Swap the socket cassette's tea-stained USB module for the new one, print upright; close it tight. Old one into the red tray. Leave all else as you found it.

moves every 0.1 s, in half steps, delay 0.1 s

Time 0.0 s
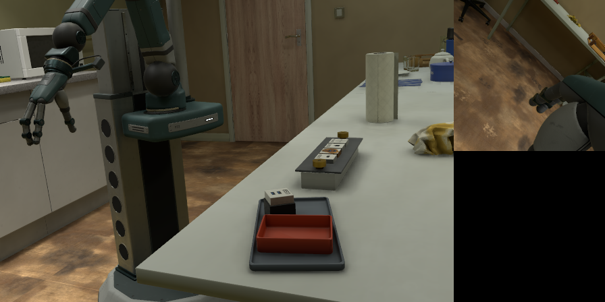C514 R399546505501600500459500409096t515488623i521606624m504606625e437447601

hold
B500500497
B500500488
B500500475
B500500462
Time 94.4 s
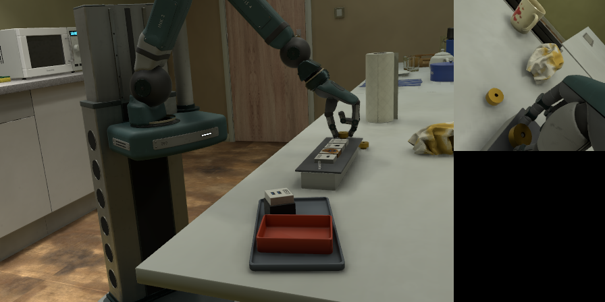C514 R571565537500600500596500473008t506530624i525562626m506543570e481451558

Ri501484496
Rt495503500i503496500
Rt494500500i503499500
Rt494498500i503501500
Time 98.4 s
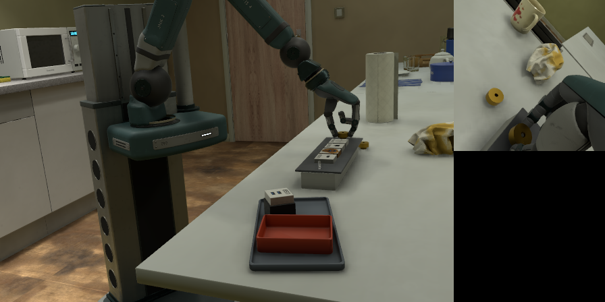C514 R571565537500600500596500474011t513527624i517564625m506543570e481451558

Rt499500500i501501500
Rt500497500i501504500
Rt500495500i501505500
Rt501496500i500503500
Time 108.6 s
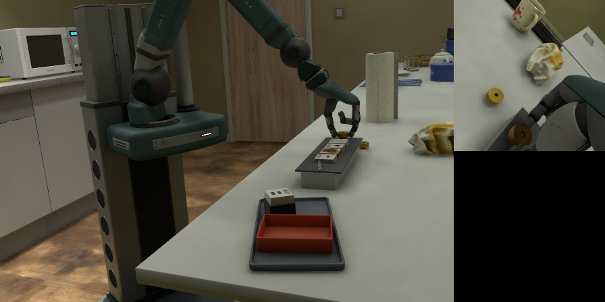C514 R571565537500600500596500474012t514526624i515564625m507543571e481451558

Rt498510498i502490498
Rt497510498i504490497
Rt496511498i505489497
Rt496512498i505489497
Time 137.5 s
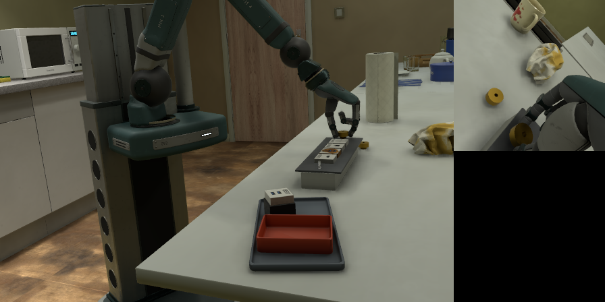C514 R571565537500600500596500473009t507529625i523563626m506544571e481451558

Rt498514498i503487497
Rt499513499i501487497
Rt496503500i503496500
Rt495500500i503499500
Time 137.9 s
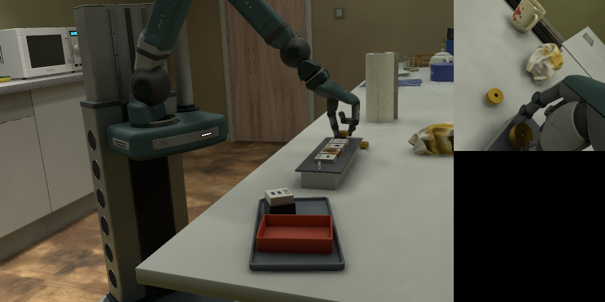C514 R571565537500600500596500473003t501533625i529560626m506544571e481451558

Rt495498499i504500499
Rt497497500i501502499
Rt503493500i496506500
Rt511491500i489508500
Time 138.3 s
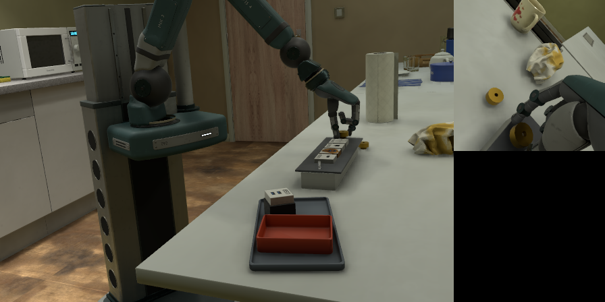C514 R571565537500600500596500474008t497530625i531562625m506544571e481451558

Rt515492500i485507500
Rt513496500i488503500
Rt508503499i494497499
Rt504510499i499490499
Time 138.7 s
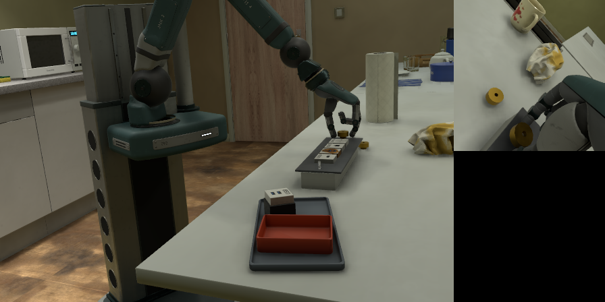C514 R571565537500600500596500474015t514525625i516567625m506544571e481451558

Rt502512498i501488498
Rt499511498i501489498
Rt498510498
Rt497511498i503490497
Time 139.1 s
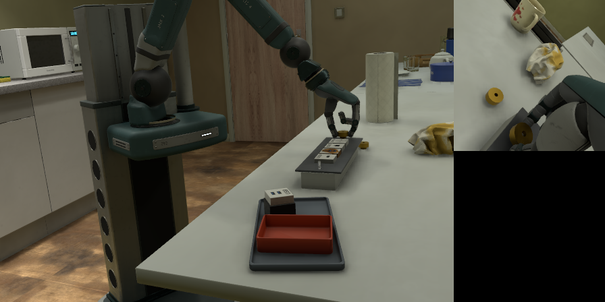C514 R571565537500600500596500474012t512527625i516564626m506544571e481451558

Rt496511498i504490497
Rt496512498i505489497
Rt496513498i505488497
Rt497514498i504487497
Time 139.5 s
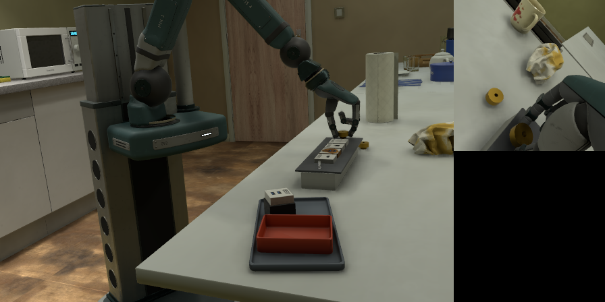C514 R571565537500600500596500474009t506529625i522563626m506544571e481451558

Rt498514499i502487497
Ri500487497
Rt496502500i503497500
Rt495498500i504500500
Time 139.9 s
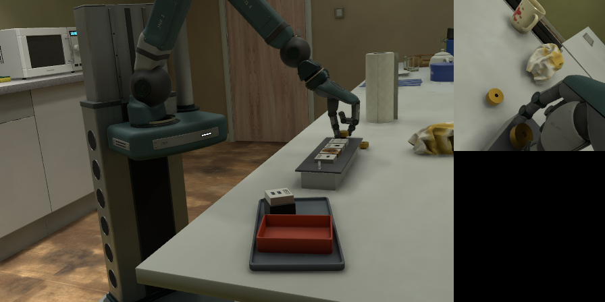C514 R571565537500600500596500474002t500534625i529559626m506544571e481451558

Rt496497500i503502500
Rt501494500i499505500
Rt508492500i492508500
Rt514491500i486508500
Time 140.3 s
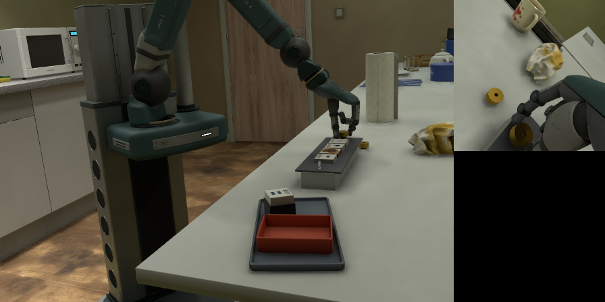C514 R571565537500600500596500474012t502528625i527565626m506544571e481451558

Rt514493500i486506500
Rt509500499i491499499
Rt505507499i497492499
Rt502512498i500488498
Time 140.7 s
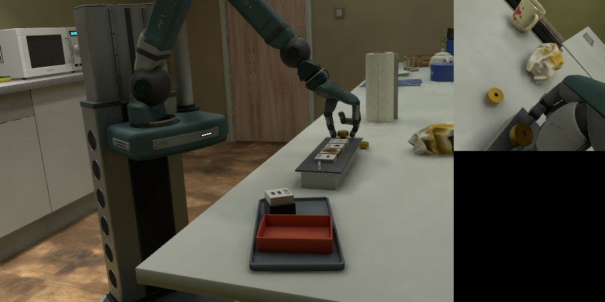C514 R571565537500600500596500474014t513525624i516566625m506544571e481451558

Rt499511498i501489498
hold
Rt498510498i503490497
Rt497511498i504490497
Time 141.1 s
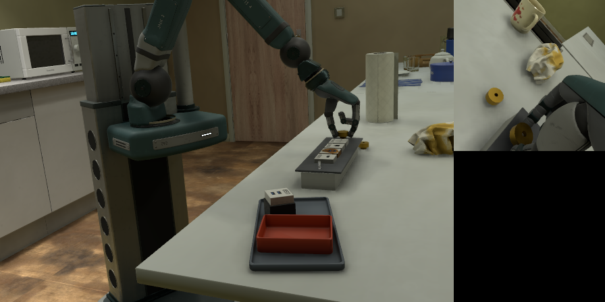C514 R571565537500600500596500474012t512527624i516564626m506544571e481451558

Rt496512498i505489497
Rt497513498i505488497
Rt497513499i504488498
Rt499513499i503487497
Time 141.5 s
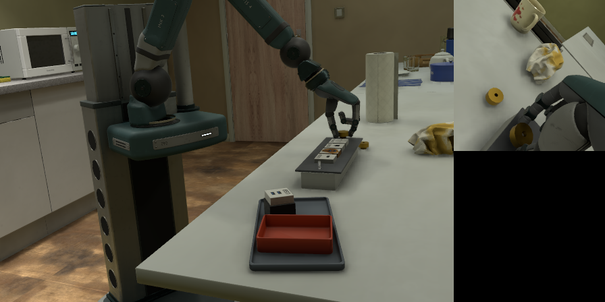C514 R571565537500600500596500473007t505531624i524562626m506544571e481451558

Rt500513499i501487497
Rt496503500i503496499
Rt495499500i503499500
Rt495497500i503501500
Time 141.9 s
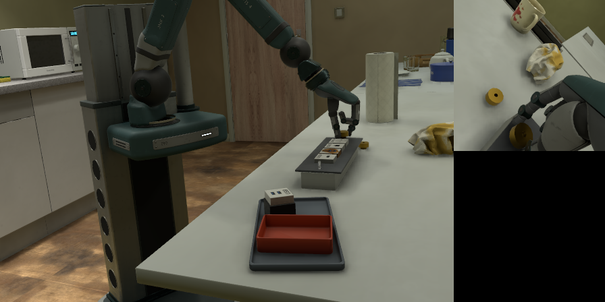C514 R571565537500600500596500473003t499533625i530560626m506544571e481451558

Rt499496500i501503500
Rt506493500i495506499
Rt512491500i488508499
Rt515492500i485507500
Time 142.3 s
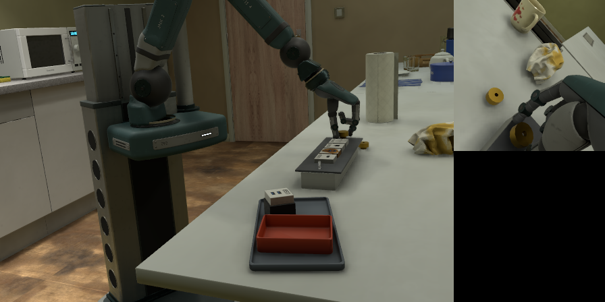C514 R571565537500600500596500474012t502528625i526565625m506544571e481451558

Rt511497499i489502500
Rt507504499i495495499
Rt503510498i499489498
Rt502512498i501488498
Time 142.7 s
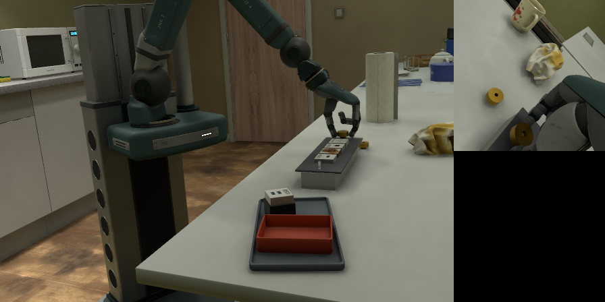C514 R571565537500600500596500474013t513526624i516565625m506544571e481451558

Rt499510498
Rt498510499i503490498
Rt497510498i504490497
Rt497511498i505489497
Rt496512498i504488497
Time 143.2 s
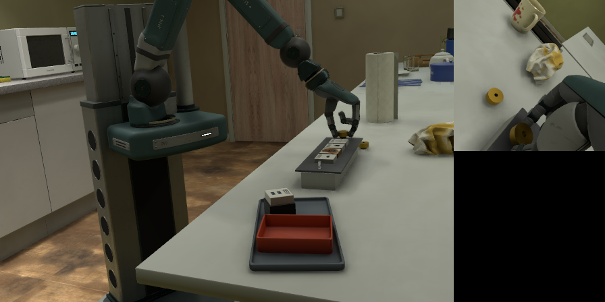C514 R571565537500600500596500473011t509528624i519564626m506544571e481451558

Rt497513499i504488498
Rt498513499i503487497
Rt499513499i502487497
Rt501512499i500487497
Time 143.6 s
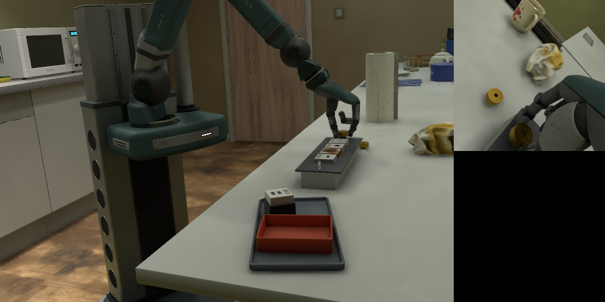C514 R571565537500600500596500473005t503532625i526561626m506544571e481451558

Rt496500500i503498500
Rt495497500i504501500
Rt496496500i502502499
Rt502493500i497505499
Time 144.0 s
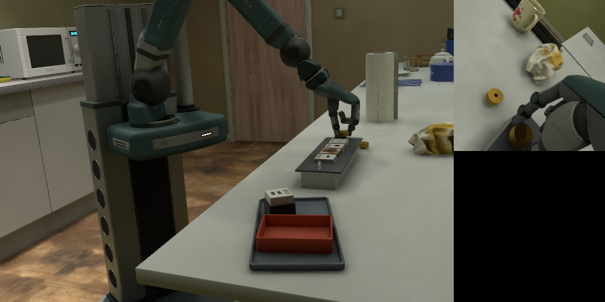C514 R571565537500600500596500473004t497532625i531560626m506544571e481451558

Rt510492500i491508500
Rt515492500i486508500
Rt513495500i487504500
Rt508501499i492498499
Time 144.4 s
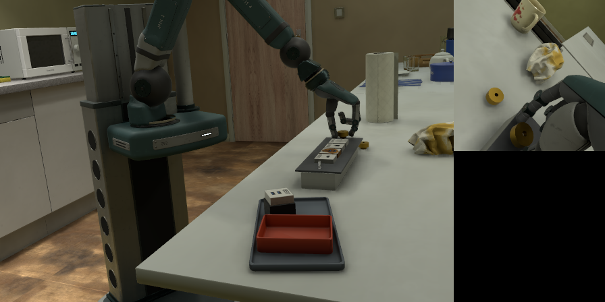C514 R571565537500600500596500474016t508525625i521568626m506544571e481451558

Rt504508499i497491499
Rt502512498i500488498
Rt499511498i501489498
Ri503490498
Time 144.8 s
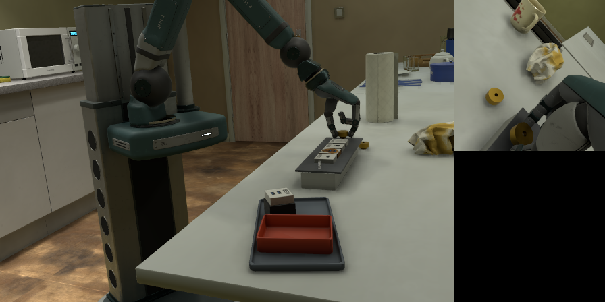C514 R571565537500600500596500474012t513527625i515565625m506544571e481451558

Rt498510498
Rt497511498i504489497
Rt497512498i505489497
Rt496513498i505488497
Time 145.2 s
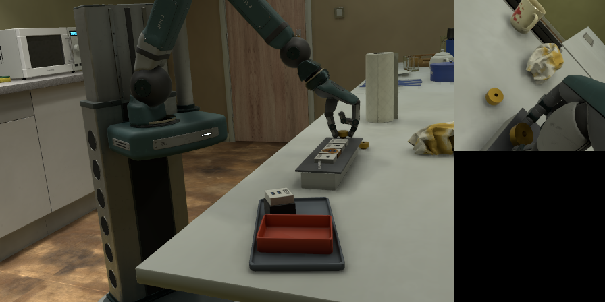C514 R571565537500600500596500473011t510528625i519564626m506544571e481451558

Rt497514499i504487497
Rt498513499i502487497
Rt500513499i500487497
Rt496502500i503496500
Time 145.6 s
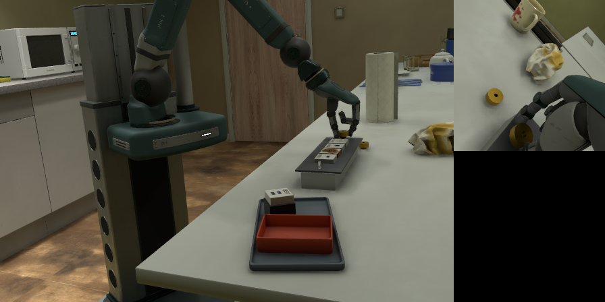C514 R571565537500600500596500473004t502533625i527561626m506544571e481451558

Rt495498500i504499500
Ri504501499
Rt500495500i500503499
Rt507492500i493507499
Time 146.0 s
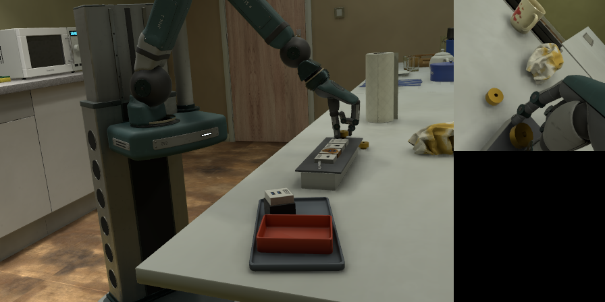C514 R571565537500600500596500473005t497532625i532560626m506544571e481451558

Rt513491500i487508500
Rt515492500i486507500
Rt510498499i490501500
Rt505505499i495494499
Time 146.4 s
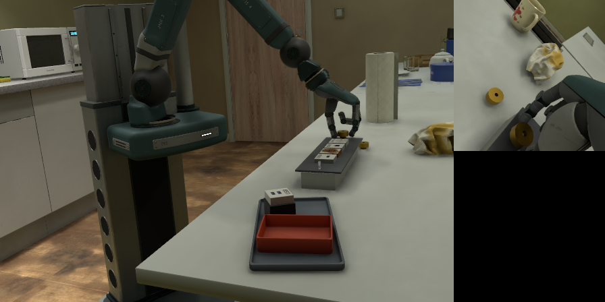C514 R571565537500600500596500474018t512523625i517569625m506544571e481451558

Rt502511498i499488498
Rt500512498i501488498
Rt499510498
Rt498510498i503490498
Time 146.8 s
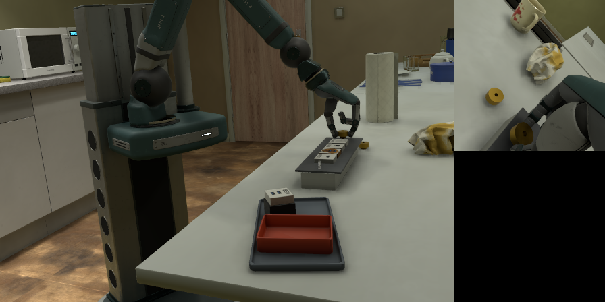C514 R571565537500600500596500474012t513527624i515564625m506544571e481451558

Rt497511498i504490497
Rt496512498i505489497
Rt496513498i505489497
Rt497513499i504488498
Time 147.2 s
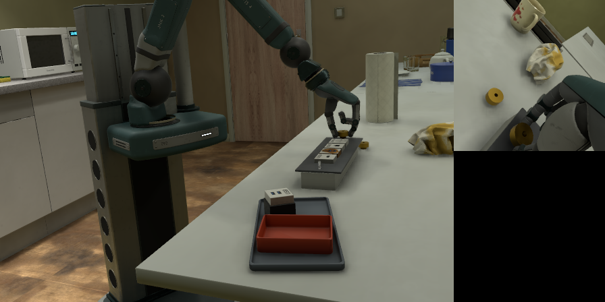C514 R571565537500600500596500473010t508528624i520563626m506544571e481451558

Rt498513499i503487497
Rt499513499i501487497
Rt496503500i503496500
Rt495500500i503499500
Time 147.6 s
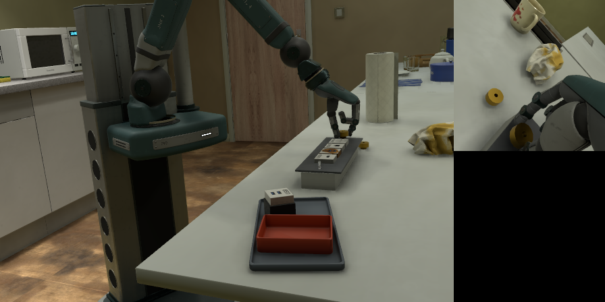C514 R571565537500600500596500473003t501533625i528560626m506544571e481451558

Rt495498500i504501500
Rt498497500i502502499
Rt504493500i496506499
Rt511491500i489508500
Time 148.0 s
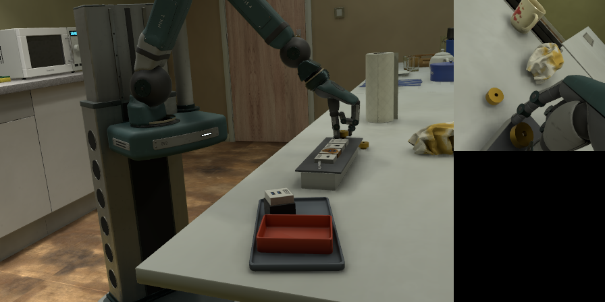C514 R571565537500600500596500474006t497531625i532561626m506544571e481451558

Rt515492500i485507500
Rt512496499i488503500
Rt507503499i493496499
Rt503509498i498490498
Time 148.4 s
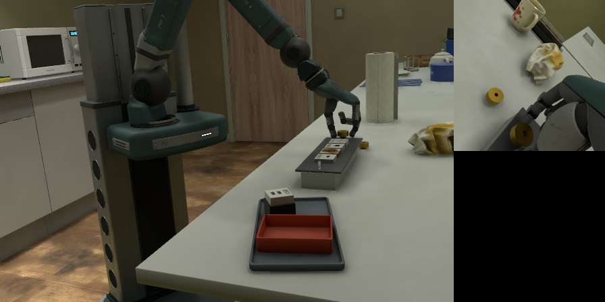C514 R571565537500600500596500474017t512524625i516568626m506544571e481451558

Rt502512498i501488498
Rt499510498
Rt499510498i503490498
Rt497510498
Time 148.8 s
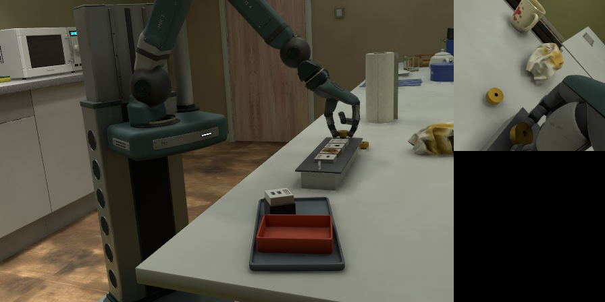C514 R571565537500600500596500474012t512527624i516564625m506544571e481451558

Rt497511498i504489497
Rt497512499i505489497
Rt497513499i505488497
Rt498513499i504487497
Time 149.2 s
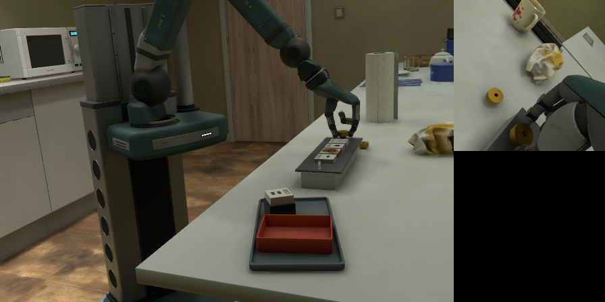C514 R571565537500600500596500473009t507529625i521563626m506544571e481451558

Rt499513499i502487497
Rt500512499i500487497
Rt497501500i503497500
Rt495498500i504500500
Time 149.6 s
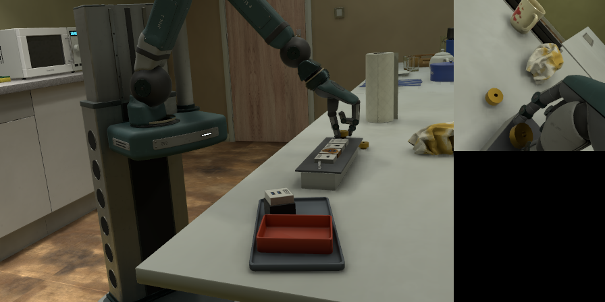C514 R571565537500600500596500473002t500535625i529559626m506544571e481451558

Rt496496500i503502500
Rt501494500i499505499
Rt508492500i491508500
Rt514491500i486508500
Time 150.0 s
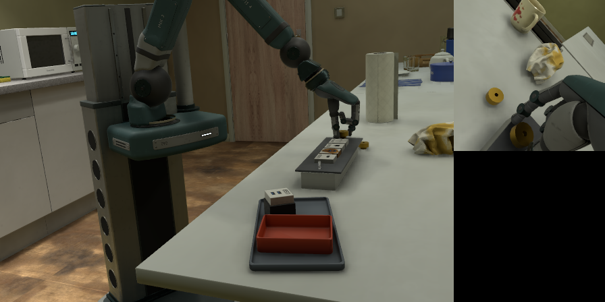C514 R571565537500600500596500474009t500529625i529564625m506544571e481451558

Rt514493500i486506500
Rt510500499i492499499
Rt505507499i497492499
Rt502512498i500488498
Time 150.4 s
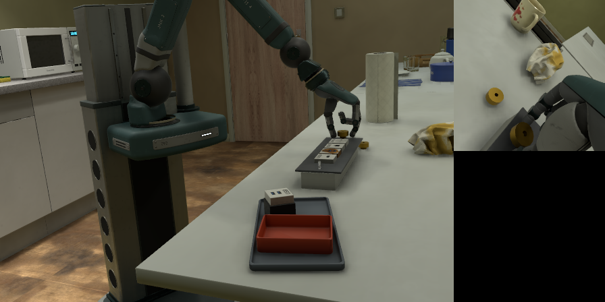C514 R571565537500600500596500474014t513525624i516566625m506544571e481451558

Rt499511498i501489498
Ri502490498
Rt498510498
Rt497511498i504490497
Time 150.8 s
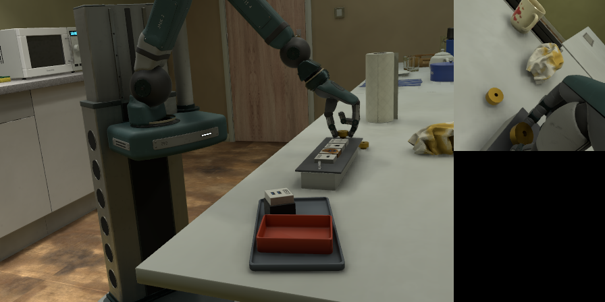C514 R571565537500600500596500474012t512527624i516564626m506544571e481451558

Rt496512498i504489497
Rt496513498i505488497
Rt497513499i504487497
Rt498513499i503487497
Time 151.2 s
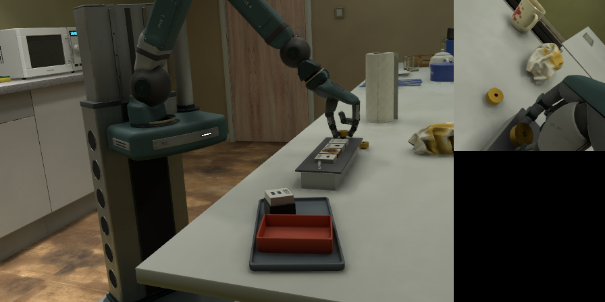C514 R571565537500600500596500473008t506530624i522563626m506544571e481451558

Rt500513499i501487497
Rt496503500i503496500
Rt495499500i504499500
Rt495497500i504501500
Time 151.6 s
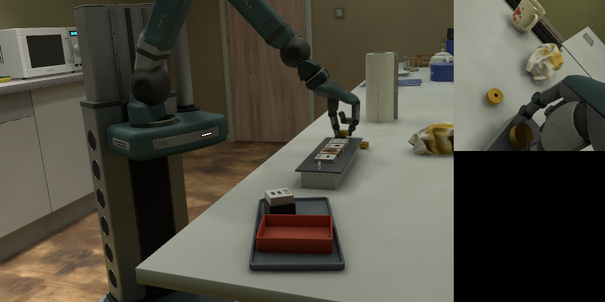C514 R571565537500600500596500473003t499533625i530560626m506544571e481451558

Rt499496500i501503499
Rt506493500i495506499
Rt513491500i488508499
Rt515492500i485507500
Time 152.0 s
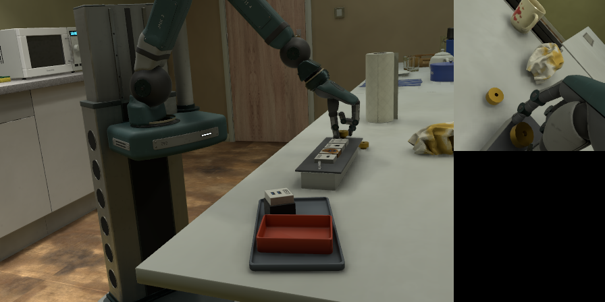C514 R571565537500600500596500474010t500529625i529564625m506544571e481451558

Rt511497499i489502500
Rt506504499i494495499
Rt503510498i499489498
Rt502512498i501488498
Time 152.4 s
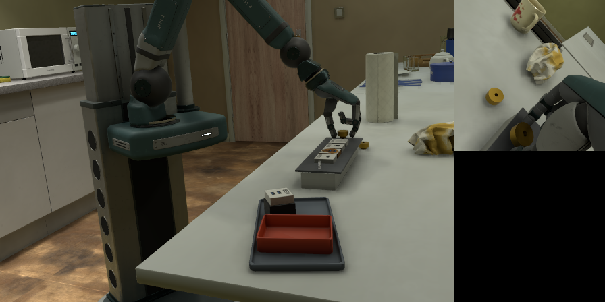C514 R571565537500600500596500474014t513526624i515566625m506544571e481451558

Rt499510498
Rt498510498i503490498
Rt497510499i504490498
Rt496511498i504489497
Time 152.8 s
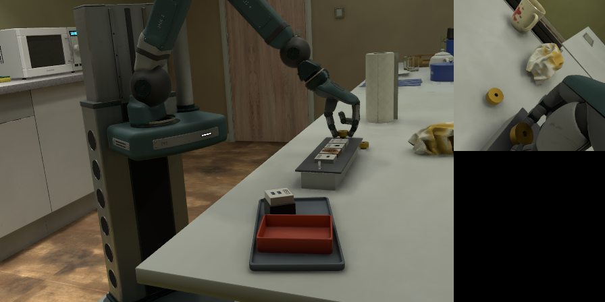C514 R571565537500600500596500474011t510527625i518564626m506544571e481451558

Rt496512498i504489497
Rt496513498i504488497
Rt497514499i504487497
Ri502487497
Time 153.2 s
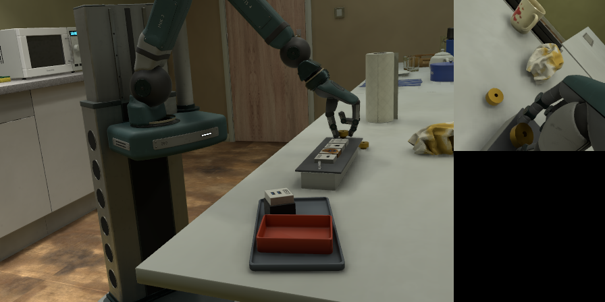C514 R571565537500600500596500473007t504531625i525562626m506544571e481451558

Rt501513499i500487497
Rt501506500i499492498
Rt498501500i502497499
Rt495497500i503501500
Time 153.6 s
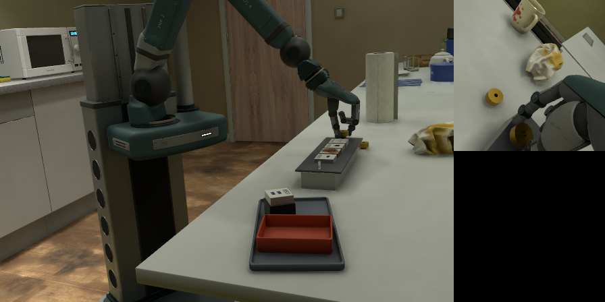C514 R571565537500600500596500473003t500534625i530559626m506544571e481451558

Rt497496500i502503500
Rt503493500i496506500
Rt511491500i489508500
Rt515492500i485507500
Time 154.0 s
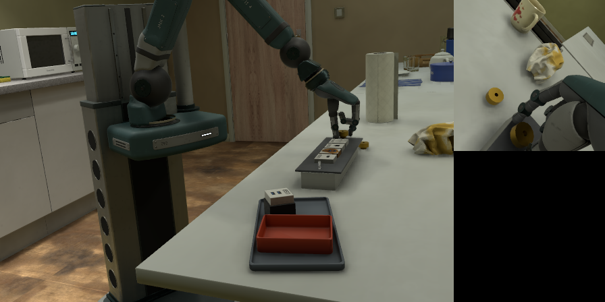C514 R571565537500600500596500474011t502528625i527565626m506544571e481451558

Rt499501500i501499500
Rt502500500i499501500m500500502
Rt506499499i495502499m500500503
hold
